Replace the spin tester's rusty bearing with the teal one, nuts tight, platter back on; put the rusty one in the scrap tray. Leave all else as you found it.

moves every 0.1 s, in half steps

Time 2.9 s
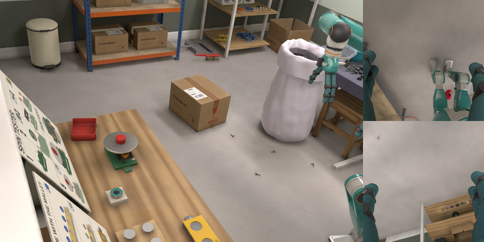C535 R652662559501600500514500401126t500425646i512574647m488574647e671615630 L643640440500600500485500599126t500575645i512426647m488426647e706595403

hold
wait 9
B502500500
B506498502
B512496504
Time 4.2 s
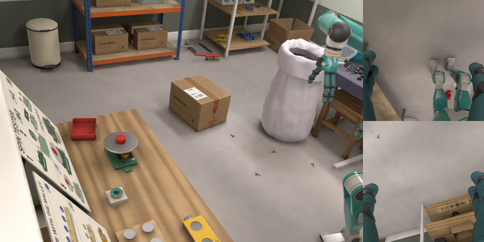C535 R650661559501600500515500401126t500425646i512574647m488574647e670615630 L642640440500600500485500599126t500575645i512426647m488426647e705595403

B518494505
B525493506
B531491508
B536489510
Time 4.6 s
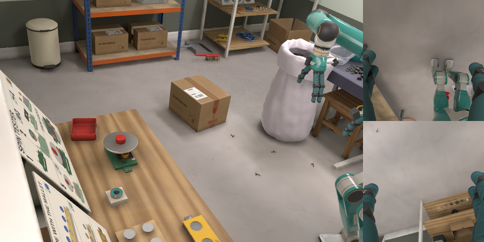C535 R638661558501600500517500401126t500425646i512574647m488574647e658615630 L632640439500600500483500599126t500575645i512426647m488426647e697595403

B541488512
B546487513
B551485514
B555484514
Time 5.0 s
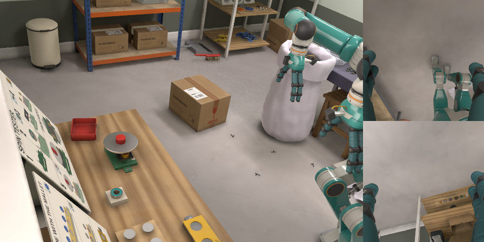C535 R615661556501600500520500402126t500425646i512574647m488574647e634615629 L614640436500600500479500598126t500575645i512426647m488426647e682595403

B559483516
B561483517
B564482518
B568481518
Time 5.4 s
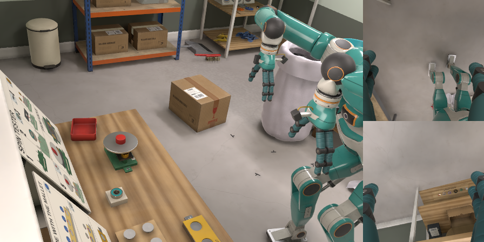C535 R586661552501600500525500403126t500425646i512574647m488574647e601615625 L591640432500600500474500597126t500575645i512426647m488426647e661595403

B569480519
B571480519
B571480519
B572480520
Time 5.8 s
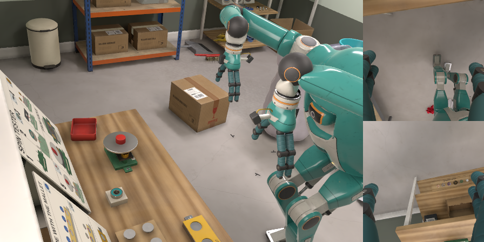C535 R553661546501600500531500405126t500425646i512574647m488574647e565615620 L565640426500600500469500595126t500575645i512426647m488426647e637595401

B572479520
B570480519
B568480518
B566481518
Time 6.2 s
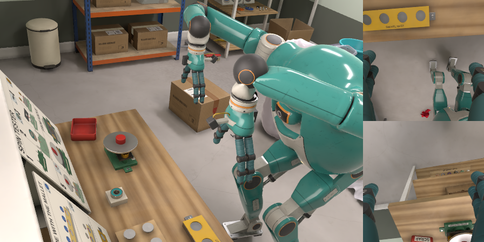C535 R521662538501600500536500407126t500425646i512574647m488574647e528615612 L539640419500600500463500593126t500575645i512426647m488426647e612595398

B563482518
B562483517
B557484515
B554484515
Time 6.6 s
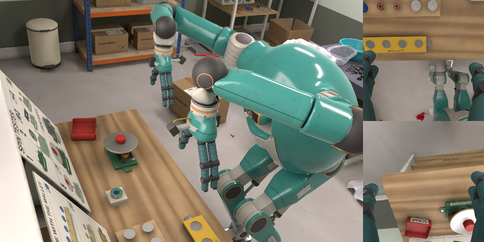C535 R494662529501600500541500409126t500425646i512574647m488574647e496615603 L518640411500600500459500591126t500575645i512426647m488426647e592595393

B549485514
B545487512
B540489511
B535490510
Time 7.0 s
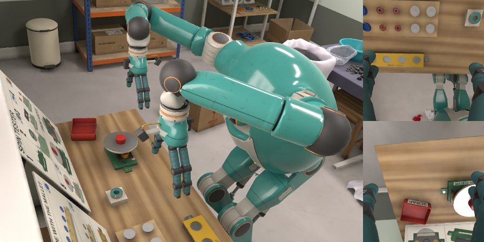C535 R474662522501600500544500410126t500425646i512574647m488574647e473615596 L503640405500600500455500589126t500575645i512426647m488426647e576595390

B529491508
B523493506
B516495504
B510497503
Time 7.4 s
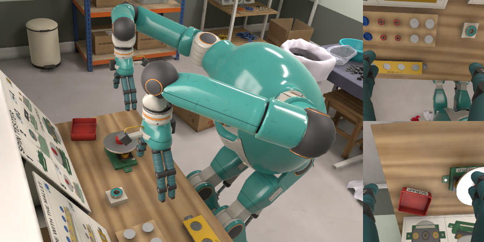C535 R465662518501600500546500411126t500425646i512574647m488574647e461615592 L495640402500600500454500589126t500575645i512426647m488426647e568595388

hold
hold
hold
R497502503500524500500t500507500i500493500m500493500 L494508523
